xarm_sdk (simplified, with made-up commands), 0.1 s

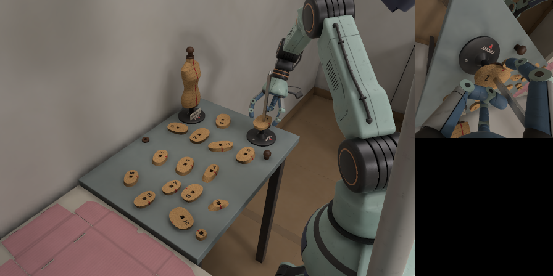R 323 -351 891, 5 50 -87, 7 86 50, 71, tips 0 28 102, 44 25 147, -44 26 147. Base. Camera 37 634 1576, 37 -70 -61, -88 -48 1
arm.set_servo_cartesian([323.0, -351.3, 890.7, 150.2, 0.3, 175.0])
arm.set_gripper_position(422)
arm.move_thumb(0.0, 28.2, 102.2)
arm.move_index(44.1, 25.3, 147.1)
arm.move_middle(-43.9, 25.7, 146.8)
base.move(0.0, 0.0, 0.0)

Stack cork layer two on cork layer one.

arm.set_servo_cartesian([332.8, -365.8, 904.4, 149.1, 0.3, 177.3])
arm.set_gripper_position(419)
arm.move_thumb(0.0, 28.1, 102.2)
arm.move_index(43.7, 25.2, 147.1)
arm.move_middle(-43.5, 25.6, 146.8)
